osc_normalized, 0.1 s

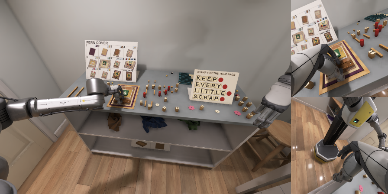R 497 -421 153, 0 0 -100, -71 71 0, 62, tips 12 12 134, 26 90 136, 7 90 135, -11 43 71. L 657 236 24, 6 -26 -96, -100 -3 -5, 7, tips 17 -35 123, 18 -67 124, 7 -48 68, -11 -46 61. Base. Head 8 41. Camera 138 11 535, 74 10 -66, 14 -99 0

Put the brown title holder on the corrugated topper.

[0.000, 0.000, 0.000, 0.000, 0.000, 0.000, -0.21, 0.000, 0.000, 0.000, 0.000, 0.000, 0.000, 0.000, 0.000, 0.000, 0.000, 0.000, 0.000, 0.000, -0.001, -0.006, 0.000, 0.000, 0.000, 1.00, 0.000, 0.000, 0.000, 0.000, 0.000, 0.000, 0.000, 0.000, 0.000, 0.000, 0.000, 0.000, 0.000, 0.000, 0.000, 0.000, 0.000]
